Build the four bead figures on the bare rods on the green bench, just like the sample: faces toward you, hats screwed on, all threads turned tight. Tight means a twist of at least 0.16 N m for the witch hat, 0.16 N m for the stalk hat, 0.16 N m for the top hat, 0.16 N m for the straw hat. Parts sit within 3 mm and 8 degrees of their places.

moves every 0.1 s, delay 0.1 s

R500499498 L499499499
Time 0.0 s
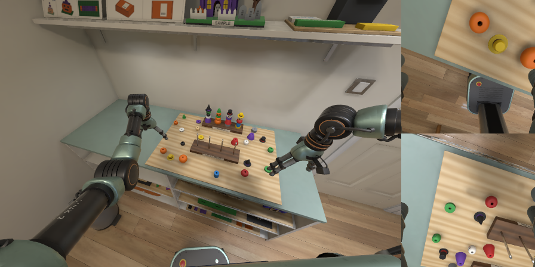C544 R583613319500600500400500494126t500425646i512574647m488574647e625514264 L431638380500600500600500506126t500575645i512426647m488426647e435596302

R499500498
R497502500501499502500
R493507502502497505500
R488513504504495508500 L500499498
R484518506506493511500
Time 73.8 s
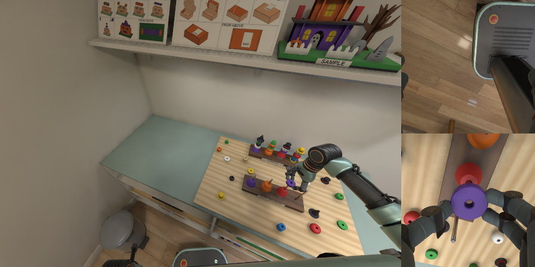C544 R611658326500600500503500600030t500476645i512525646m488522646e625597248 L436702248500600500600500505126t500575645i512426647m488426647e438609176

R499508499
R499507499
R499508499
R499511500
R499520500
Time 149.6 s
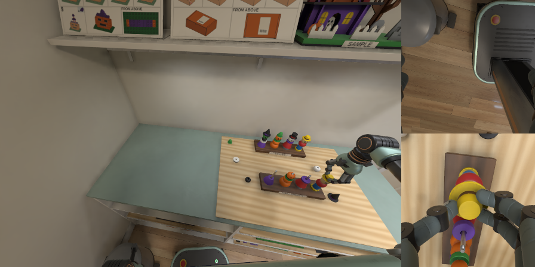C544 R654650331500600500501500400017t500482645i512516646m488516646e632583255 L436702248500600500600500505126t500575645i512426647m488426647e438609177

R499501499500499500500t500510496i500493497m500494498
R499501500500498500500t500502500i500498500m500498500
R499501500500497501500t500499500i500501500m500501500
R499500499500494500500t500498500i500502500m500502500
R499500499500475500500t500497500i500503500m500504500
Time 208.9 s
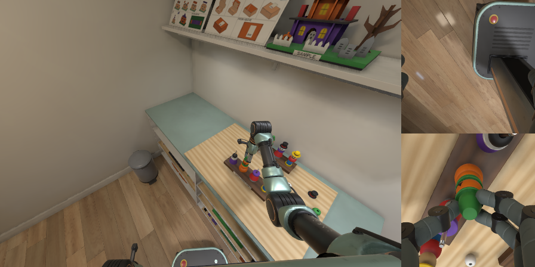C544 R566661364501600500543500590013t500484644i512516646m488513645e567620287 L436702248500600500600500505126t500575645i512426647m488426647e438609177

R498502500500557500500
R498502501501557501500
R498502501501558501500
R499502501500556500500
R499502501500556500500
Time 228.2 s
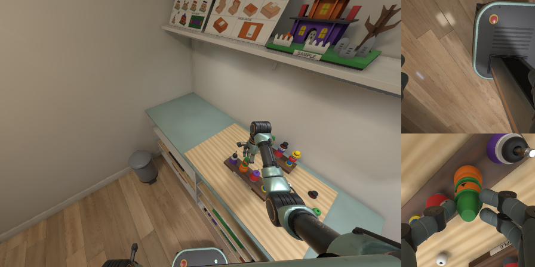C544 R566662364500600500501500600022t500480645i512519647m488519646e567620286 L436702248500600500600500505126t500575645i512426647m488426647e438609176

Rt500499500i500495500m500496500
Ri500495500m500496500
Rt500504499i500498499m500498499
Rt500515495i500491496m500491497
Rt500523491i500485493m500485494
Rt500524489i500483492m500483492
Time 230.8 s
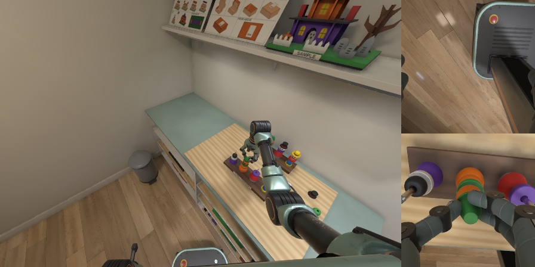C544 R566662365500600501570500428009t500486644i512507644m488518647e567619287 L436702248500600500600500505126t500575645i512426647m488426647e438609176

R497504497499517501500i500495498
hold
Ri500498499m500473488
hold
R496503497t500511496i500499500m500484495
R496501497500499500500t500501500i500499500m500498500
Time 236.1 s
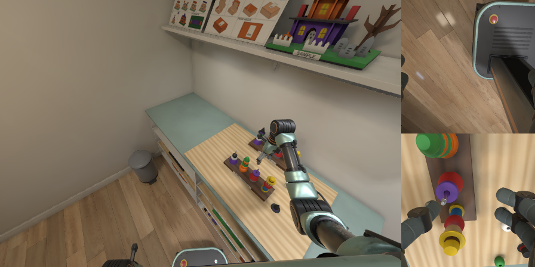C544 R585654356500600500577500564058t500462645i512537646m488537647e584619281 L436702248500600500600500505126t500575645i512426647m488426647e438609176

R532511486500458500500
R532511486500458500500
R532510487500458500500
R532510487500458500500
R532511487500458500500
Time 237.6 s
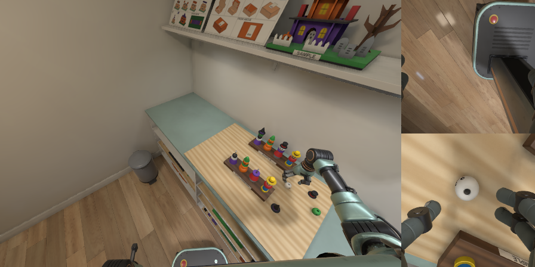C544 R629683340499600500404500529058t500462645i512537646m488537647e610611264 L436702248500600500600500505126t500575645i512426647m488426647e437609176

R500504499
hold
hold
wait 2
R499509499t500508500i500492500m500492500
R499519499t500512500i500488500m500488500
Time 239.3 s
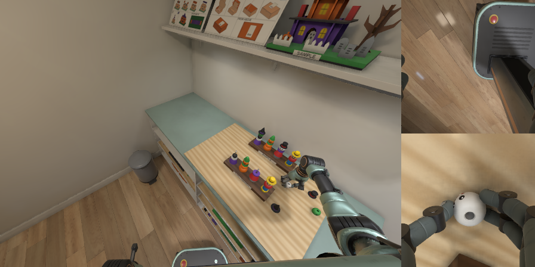C544 R629695340500600500404500528023t500480644i512516645m488523646e604614268 L436702248500600500600500505126t500575645i512426647m488426647e438609176

R499498499i500499500
R496488499500501500500t500513495i500503501
R491476501500505500500t500510497i500504502m500485496
R479468505500516500500t500506499i500505502m500487497
R467467507500526500500i500503501m500486496
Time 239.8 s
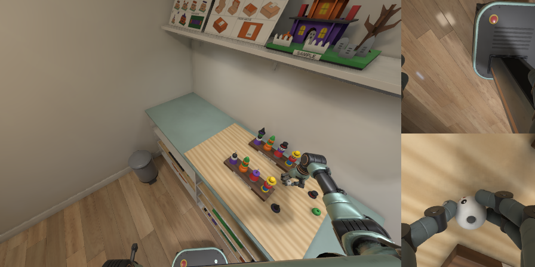C544 R627689340500600500406500534023t500480644i512516645m488525647e606613266 L436702248500600500600500505126t500575645i512426647m488426647e437609176

R460466509500531500500t500506498i500498499m500487496
R459467510500532500500t500509497i500495498m500486496
R460467510500532501500
R459467510500532501500t500510497
R459468509500532500500m500486496
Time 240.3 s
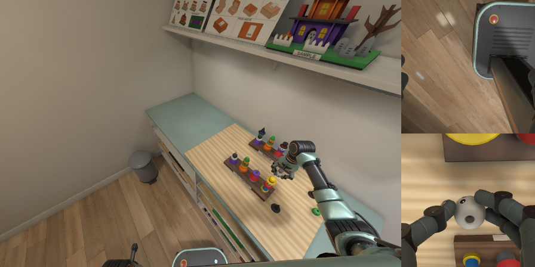C544 R606671346500600500440500580023t500479645i512514644m488524647e602616266 L436702248500600500600500505126t500575645i512426647m488426647e438609176

R459470508500532500500t500509497i500499500
R456472507500532500500m500488496
R455477504499531500500t500508497i500500501m500488497
R461485500500526501500t500507498
R469492497500520501500
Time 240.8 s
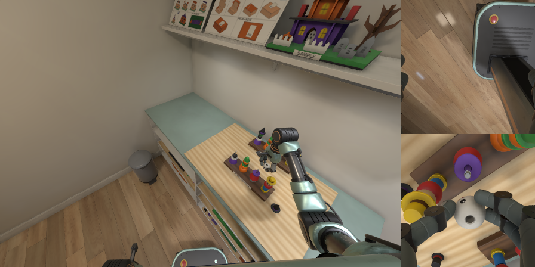C544 R583657349501600500494500600023t500480645i512515645m488524647e588621273 L436702248500600500600500505126t500575645i512426647m488426647e438609176

R484498496500511500500m500489497
R495499498t500506498i500501499m500490497
Rt500505499i500501500
Rm500491498
R500500499m500489497
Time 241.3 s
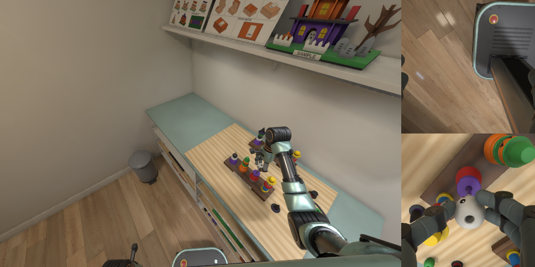C544 R577656348500600500508500600024t500479645i512515645m488524647e582623273 L436702248500600500600500505126t500575645i512426647m488426647e438609176

R500504499t500506498
R499507499m500491498
R499508499t500505498i500501500
R500508499m500492498
R500508499m500491497
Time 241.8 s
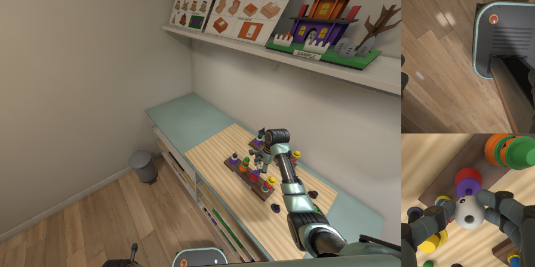C544 R577659348500600500507500600024t500479645i512516645m488524647e581624273 L436702248500600500600500505126t500575645i512426647m488426647e438609176

R500510499m500490497
R499515499t500507498i500499500m500489497
R500518499t500508498i500498499
R501516499t500509497i500497499m500489497
R501511499m500488497
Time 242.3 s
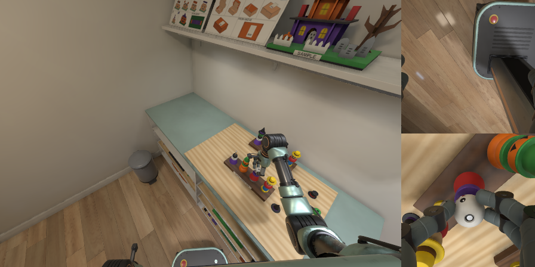C544 R577667348500600500507500600023t500479645i512516645m488523647e580625271 L436702248500600500600500505126t500575645i512426647m488426647e438609176

Rt500508498
Rt500507498m500490497
Ri500499500
Ri500500501
Rt500505498i500500501m500492498
Rt500502500i500500499m500497500
Rt500499500i500500499m500501500
Rt500498500i500502499m500502500
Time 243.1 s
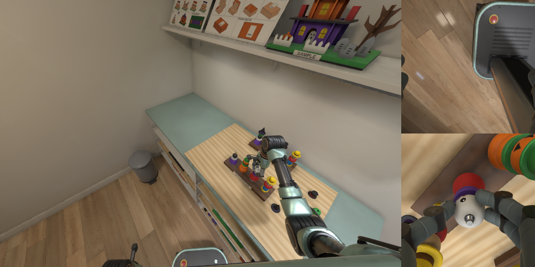C544 R577669348500600500507500600024t500479645i512515645m488524647e580625270 L436702248500600500600500505126t500575645i512426647m488426647e438609177

Rt500497500i500504500m500503500
R500500499t500496500i500505500m500504500
Rt500493500i500511501m500506500
Ri500510502m500503500
hold
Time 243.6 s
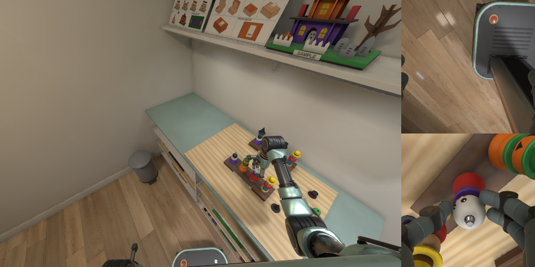C544 R577669348500600500507500600035t500473645i512521645m488529647e579625270 L436702248500600500600500505126t500575645i512426647m488426647e438609176

Ri500504501
Rm500499500
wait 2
Rt500508500i500495500m500494500
Rt500510500
Rt500505500i500495500m500494500
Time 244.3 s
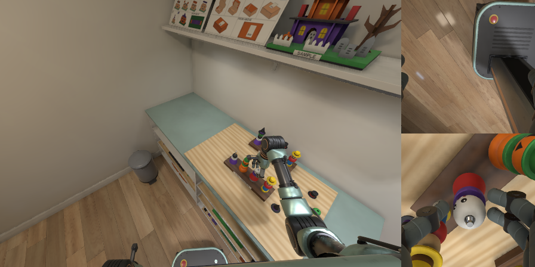C544 R577669348500600500507500600040t500471645i512528647m488528647e580625270 L436702248500600500600500505126t500575645i512426647m488426647e438609176

Rt500504500i500495500m500494500
Rt500499500i500495500m500499499
Rt500506498i500497499m500496498
Rt500514495i500493497m500489496
Rt500521492i500488496m500484495
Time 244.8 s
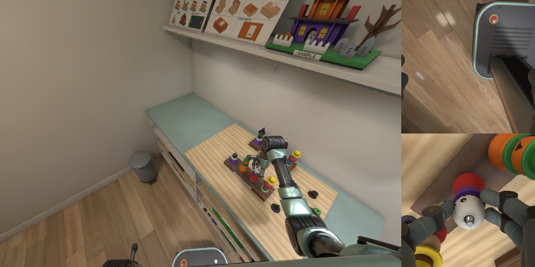C544 R577669348500600500507500600027t500478645i512520646m488524647e580625270 L436702248500600500600500505126t500575645i512426647m488426647e438609176

Rt500517493i500490497m500483495
Ri500493498m500482495
Rt500513496i500497500m500484496
Rt500509498i500501501m500487497
Rt500508498m500488497
Rt500507498i500501500m500490498
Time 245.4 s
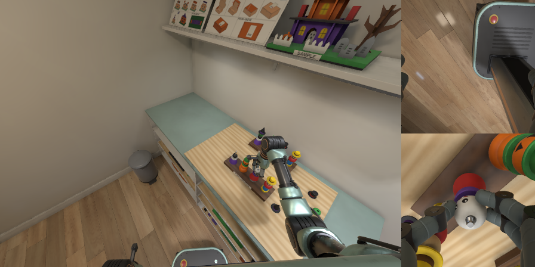C544 R577669348500600500507500600023t500480645i512516645m488525647e580625270 L436702248500600500600500505126t500575645i512426647m488426647e438609176

Rt500506498i500502500m500492498
R500499499500497500500t500505498
R500499499500494500500
R500499499500493500500m500491498
R500499499500494500500
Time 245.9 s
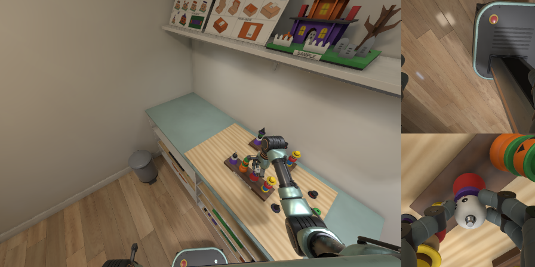C544 R577669348500600500503500600025t500479645i512518645m488525647e580625270 L436702248500600500600500505126t500575645i512426647m488426647e438609176

Rt500507498i500499500
Rm500490498
Rt500508497i500498499m500489497
hold
Rt500506499m500492498
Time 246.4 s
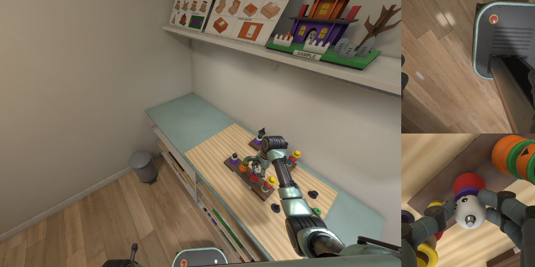C544 R577669348500600500498500600024t500479645i512517645m488524647e580625270 L436702248500600500600500505126t500575645i512426647m488426647e438609176

Rt500502499i500500501m500497499
Rt500499500i500502501m500501500
Rt500498500i500503501m500502500
Rt500497500i500504500m500503500
Rt500496500i500505500m500504500
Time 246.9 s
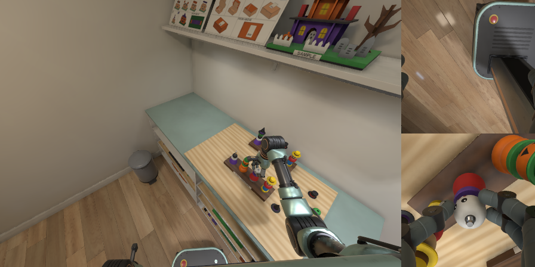C544 R577669348500600500498500600028t500477645i512519646m488526647e580625270 L436702248500600500600500505126t500575645i512426647m488426647e438609176

Rt500493500i500508500m500505499
Ri500507501m500502500
Ri500506501
Rm500499500
Rt500499500
hold
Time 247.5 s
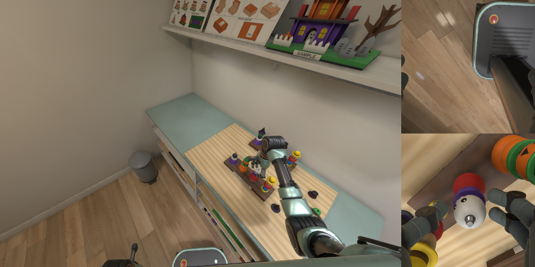C544 R577669348500600500498500600043t500470645i512529647m488530647e580625270 L436702248500600500600500505126t500575645i512426647m488426647e438609176

hold
R506488501500495500500t500492500i500508500m500507500
R515476503500489500500
R530471504500478500500t500494500
R542475501500468500500
R549488491500464500500
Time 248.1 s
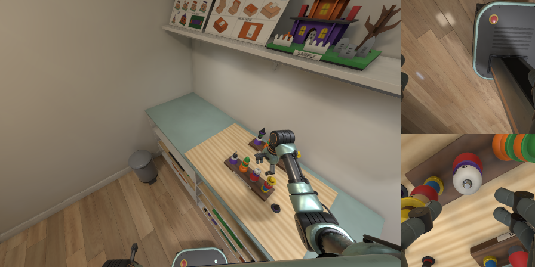C544 R584661349500600500480500598056t500463645i512536647m488536647e587622272 L436702248500600500600500505126t500575645i512426647m488426647e438609176

R549502479500464500500
R546513471500463500500
R542518468500463500500
R540521466500463500500
R539521466500463500500
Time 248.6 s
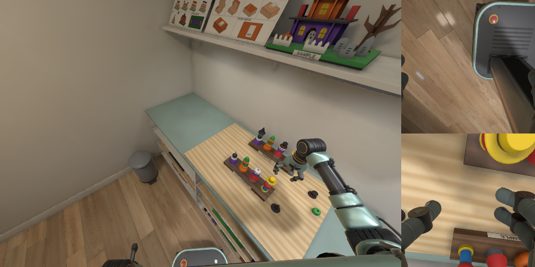C544 R611665337500600500418500558057t500462645i512537647m488536647e610611260 L436702248500600500600500505126t500575645i512426647m488426647e437609177

R540521466500463500500
R540521467500463500500
R540522466500463500500
R539521467500464500500
R539520467500464500500
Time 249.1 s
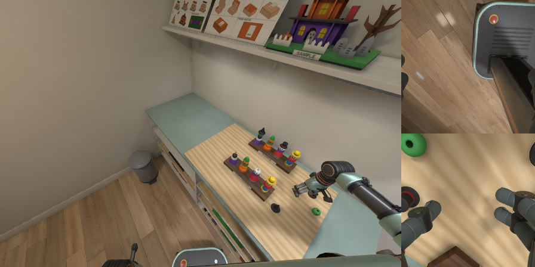C544 R633677319500600500400500492057t500462645i512537647m488536647e626595245 L436702248500600500600500505126t500575645i512426647m488426647e437609177

R539520467500464500500
R531517473500470499500
R523512481500478499500
R512506489500487500500
hold
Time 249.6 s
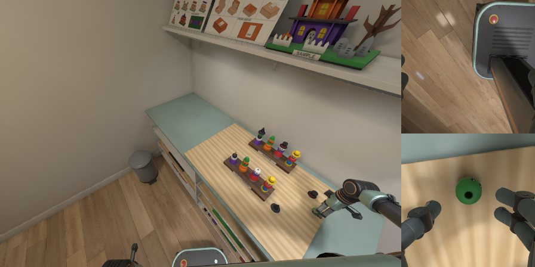C544 R651686306500600500418500442057t500462645i512537647m488536647e630588240 L435702248500600500600500505126t500575645i512426647m488426647e437609177

hold
hold
R499499500
hold
R499504500t500508500i500492500m500491500
R498514500t500512500i500488500m500488500
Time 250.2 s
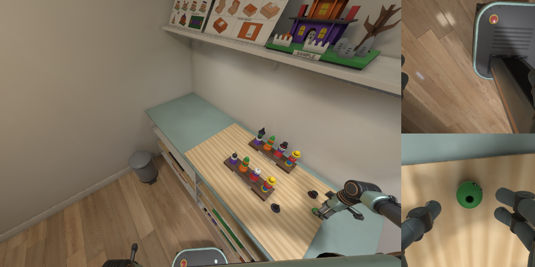C544 R651687305500600500419500441057t500462645i512537647m488536647e630588240 L436702248500600500600500505126t500575645i512426647m488426647e437609177

R498519500t500512500i500488500m500488500
R498518500t500508500i500492500m500496500
R499512500500500499500t500507499i500495499m500494499
R499505500t500503500i500497500m500496500
Rt500505499i500496499m500495499
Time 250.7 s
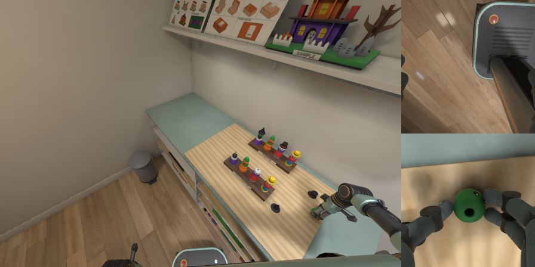C544 R650695305499600500419499441032t500475645i512524647m488525647e625598241 L436702248500600500600500505126t500575645i512426647m488426647e437609177

Rt500513495i500490497m500490497
Rt500521491i500484494m500484494
Rt500519493i500486496m500485495
R499499500i500486496
hold
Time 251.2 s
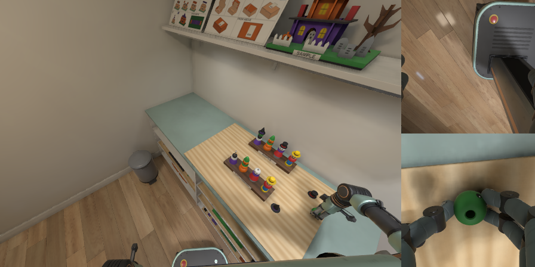C544 R651695305500600500419500441025t500479644i512521646m488522646e625598241 L436702248500600500600500505126t500575645i512426647m488426647e437609177

Rt500516494i500487496
Rm500486496
Rt500515494i500488496m500487496
hold
Rt500515495i500488497
hold
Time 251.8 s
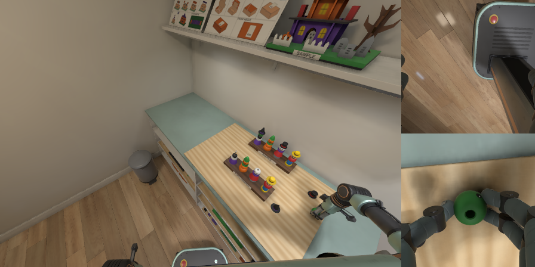C544 R651695305500600500419500441026t500479645i512521646m488522646e625598241 L436702248500600500600500505126t500575645i512426647m488426647e437609177

hold
R495487505
R488476512500502500500t500514495i500489497m500488497
R476473524500505500500
R465476535500507500500t500513496i500490497m500489497
R460479541500508500500
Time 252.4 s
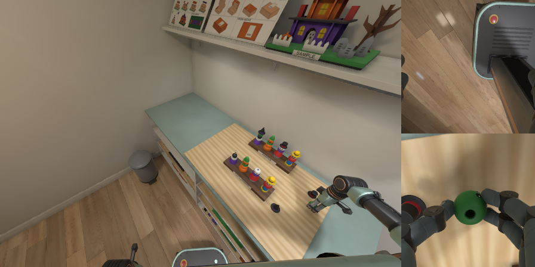C544 R643687313500600500417500445026t500479645i512521646m488522647e626595242 L435702248500600500600500505126t500575645i512426647m488426647e437609177

R458480543500508500500t500512496
R459481543500508500500i500491497m500490497
R460481542500509500500
R459481542500509500500t500511496
R459481541500508500500
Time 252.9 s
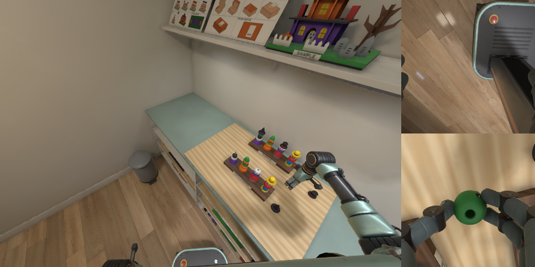C544 R622676336500600500409500459026t500478645i512521646m488522647e614609255 L436702248500600500600500505126t500575645i512426647m488426647e438609176

R458480542500508500500m500491497
R458480542500508500500i500492498
R459481542500508500500
R459481542500508500500
R457481540501509499500
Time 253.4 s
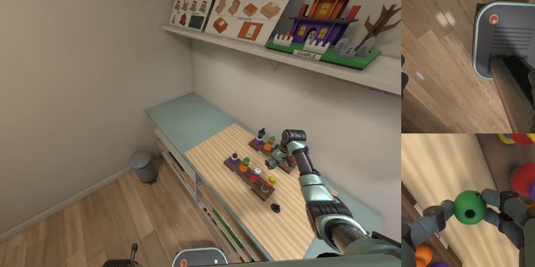C544 R599667359500600500404500473026t500478645i512521646m488522647e594616278 L436702248500600500600500505126t500575645i512426647m488426647e438609176

R455482536501509499500
R451484530500508500500
R448486525500508500500
R444490519501508500500
R442492513501508500500
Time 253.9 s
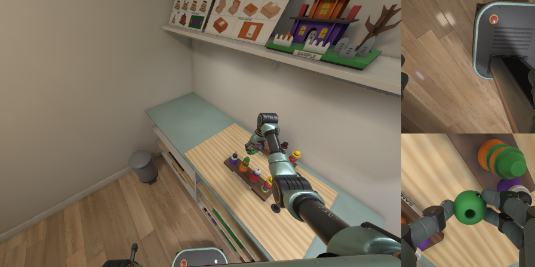C544 R573658376500600500401500489026t500478645i512521646m488522647e572610296 L436702248500600500600500505126t500575645i512426647m488426647e438609176

R452494508500507500500
R463495505500505500500
R481497502
hold
hold
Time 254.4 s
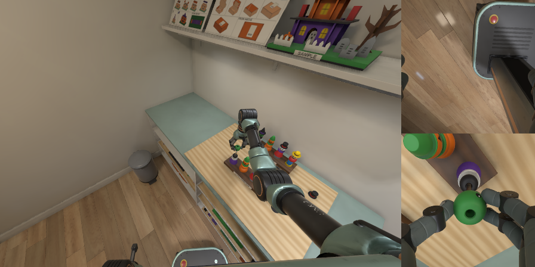C544 R554656380501600500400501498026t500478645i512521646m488522647e557608301 L436702248500600500600500505126t500575645i512426647m488426647e438609176

hold
hold
hold
R500499498
hold
hold
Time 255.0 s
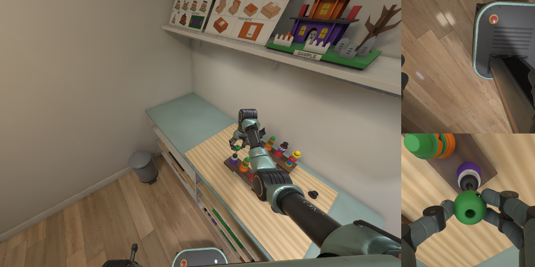C544 R554656379501600500400501498026t500478645i512521646m488522647e557608301 L436702248500600500600500505126t500575645i512426647m488426647e438609176

hold
R501503499500501500500
R501507498
R500508498500501501500
R500508499
R500508499
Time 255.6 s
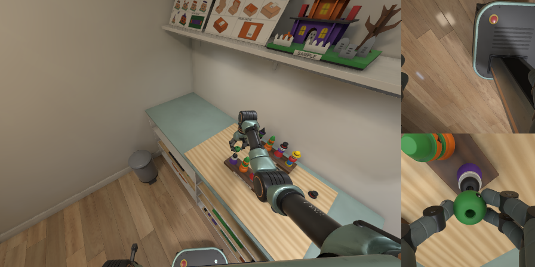C544 R554659379500600500400500499026t500478645i512521646m488522647e557608300 L436702248500600500600500505126t500575645i512426647m488426647e438609176

R500510499
R500514499
R500517499
R500515499
R500510499
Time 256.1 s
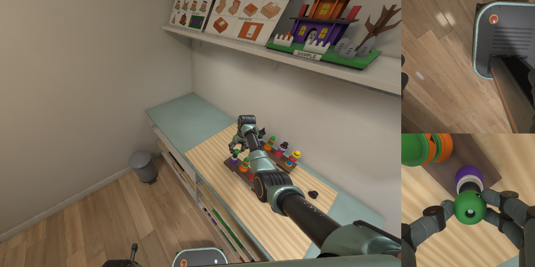C544 R554666379500600500400500499026t500478645i512521646m488522647e558609300 L436702248500600500600500505126t500575645i512426647m488426647e438609176

R500504499t500512496i500491497m500490497
hold
hold
Rt500506498i500495499m500495499
Rt500500499i500500501m500499500
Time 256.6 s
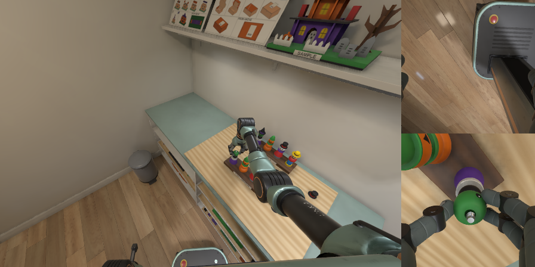C544 R554669379500600500400500499026t500478645i512521646m488522647e557609300 L436702248500600500600500505126t500575645i512426647m488426647e438609176

Rt500499500i500502500m500502500
Rt500498500i500503500m500503500
Rt500497500i500504499m500504499
Rt500493500i500506500m500506500
hold
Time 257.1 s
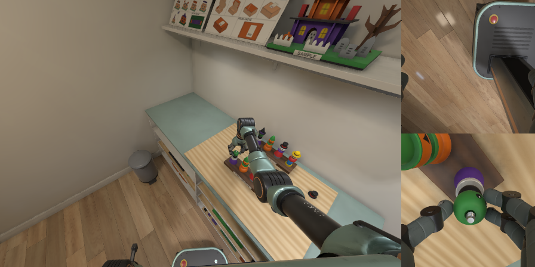C544 R554669379500600500400500499032t500475645i512524647m488525647e557609300 L436702248500600500600500505126t500575645i512426647m488426647e438609176

Rm500503500
hold
hold
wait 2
R500485499t500497500i500504500m500503500
R501470498
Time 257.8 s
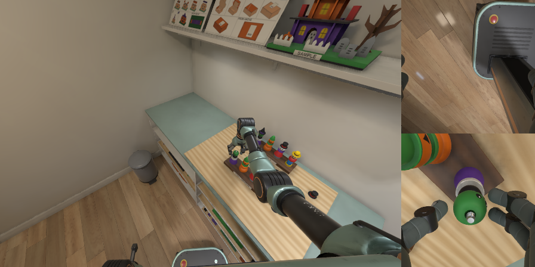C544 R554669379500600500400500499043t500469645i512529647m488530646e557609300 L436702248500600500600500505126t500575645i512426647m488426647e438609176

R503457495500497500500i500503500
R507453489501493500500
R514465478503488499500
R521481467506483499500
R526492460508480498500
